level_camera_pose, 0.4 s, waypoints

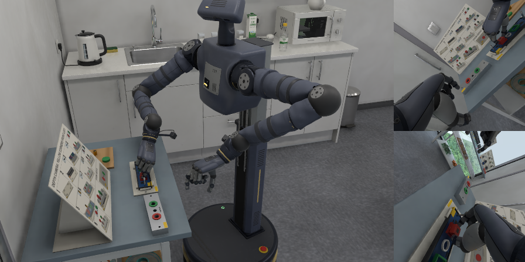R -241 854 1213, -43 90 -11, 25 0 -97, 10, tips 16 28 124, 16 62 125, 7 45 62, -10 43 56, -22 42 51. L -9 775 1012, -22 94 -24, 96 26 14, 43, tips 15 -7 124, 15 -86 125, 6 -43 75, -10 -40 66, -21 -39 60. Base. Camera 897, -1 48 88, 100 2 0
R440713553457590489525500403010t500500500i500500500m500500500r500500500l500500500 L498694503478594476596526514043t500500500i500500500m500500500r500500500l500500500 B500500500

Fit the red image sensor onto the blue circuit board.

R440715553457590489525500403000t500502499i500499500l501499500
